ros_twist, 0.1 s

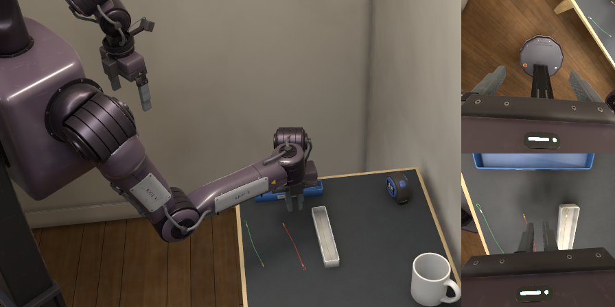R 508 -256 868, 1 0 -100, 82 -57 1, 14. L 307 61 1172, 0 0 -100, 0 -100 0, 110. Camera -349 -1135 2134, 46 59 -66, 73 -67 -10

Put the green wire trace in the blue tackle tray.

right_twist: {linear: {x: -0.159, y: 0.161, z: 0.000}, angular: {x: -0.01, y: 0.05, z: 0.23}}
right_gripper: {position: 0.014}
left_twist: {linear: {x: 0.000, y: 0.000, z: 0.000}, angular: {x: 0.00, y: 0.00, z: 0.00}}
left_gripper: {position: 0.110}
